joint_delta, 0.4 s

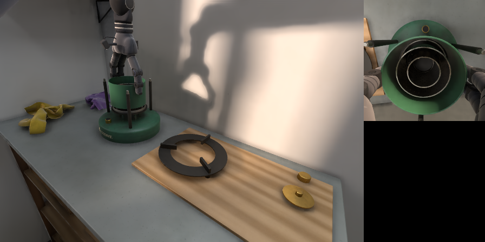R joints 129 -3 -114 85 -66 41 100, 726 223 1037, 0 2 -100, 19 98 2, 130, tips 0 -79 177, 15 74 178, -15 74 178. Torso joints 530. Camera 266 -331 1239, 75 48 -45, 56 -82 6

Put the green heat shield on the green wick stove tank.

R486501500507504483507486t500512502i500489501m500488501
